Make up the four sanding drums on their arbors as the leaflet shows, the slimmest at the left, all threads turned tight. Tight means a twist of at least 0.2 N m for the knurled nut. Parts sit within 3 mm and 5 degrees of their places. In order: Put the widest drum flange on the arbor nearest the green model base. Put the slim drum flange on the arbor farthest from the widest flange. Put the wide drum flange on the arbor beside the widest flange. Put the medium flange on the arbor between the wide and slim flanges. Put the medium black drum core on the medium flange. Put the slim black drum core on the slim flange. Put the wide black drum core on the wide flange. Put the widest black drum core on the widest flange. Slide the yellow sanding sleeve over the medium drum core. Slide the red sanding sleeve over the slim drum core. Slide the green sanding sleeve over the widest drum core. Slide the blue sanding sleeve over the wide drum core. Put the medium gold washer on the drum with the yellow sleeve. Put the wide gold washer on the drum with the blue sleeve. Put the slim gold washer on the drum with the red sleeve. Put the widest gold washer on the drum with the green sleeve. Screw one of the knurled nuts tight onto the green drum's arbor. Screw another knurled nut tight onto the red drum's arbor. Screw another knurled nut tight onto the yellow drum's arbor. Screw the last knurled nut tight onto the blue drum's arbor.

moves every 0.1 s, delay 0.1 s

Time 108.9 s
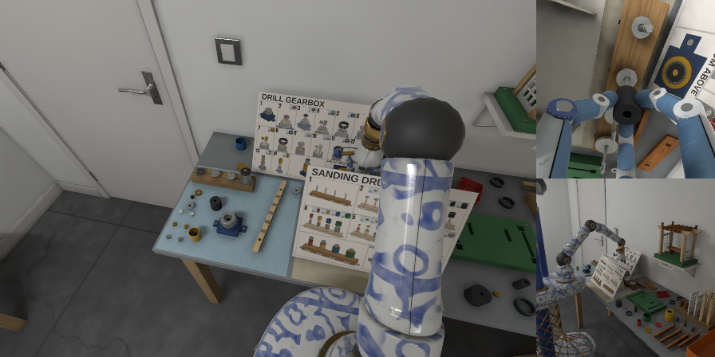C552 R573666382500600500545500589024t500482646i517511646m482511646e552561317

R500525500
R500526500
R500521500
R500513500
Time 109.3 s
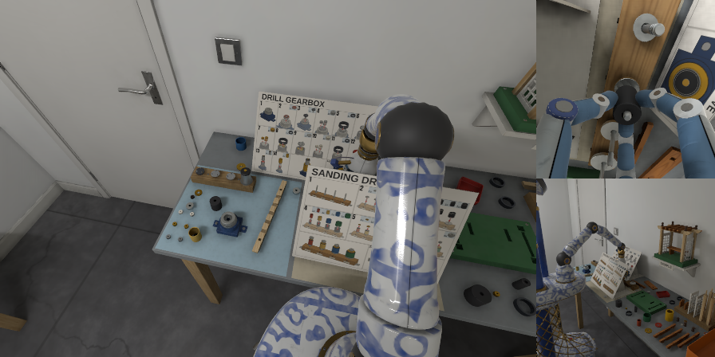C552 R573677382500600500545500589024t500482646i517511646m482511646e553565320

R500507500
hold
hold
Rt500507497i489495495m511495494
Rt500500501i499500500m501500500
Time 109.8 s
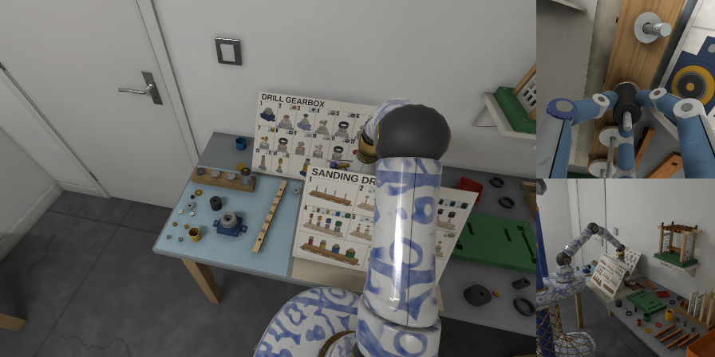C552 R573678383500600500545500589026t500481647i518511646m481511646e553566321

Rt500499500i501500500m499500500
Rt500498500i501501500m499501500
Rt500498499i502501500m499501500
Rt500497500i502501500m498501500
Rt500494500i505503500m495503500
Rt500494500i504502500
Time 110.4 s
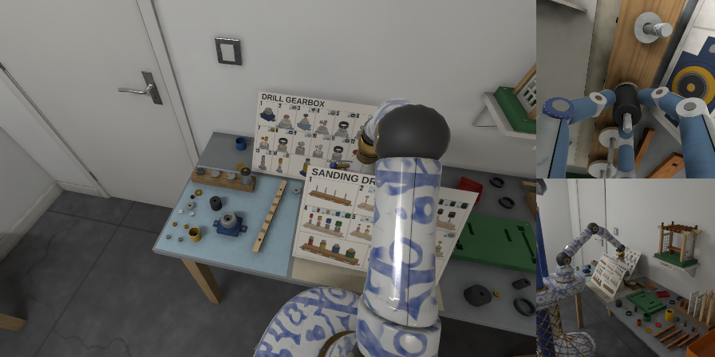C552 R573678382500600500545500589031t500478646i521512646m479512646e553566321

Rm497501500
Rt500498500
R500494500
R500485500
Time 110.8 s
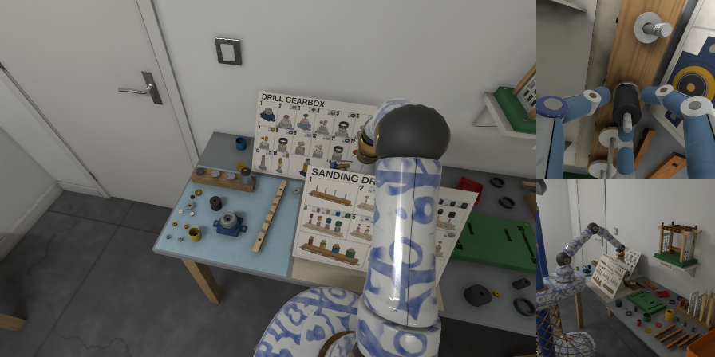C552 R573678382500600500545500589040t500473646i524514646m476514646e553566321

R500472499500501500500
R501460499500502500500
R507456498499505500500
R516461494499508500500
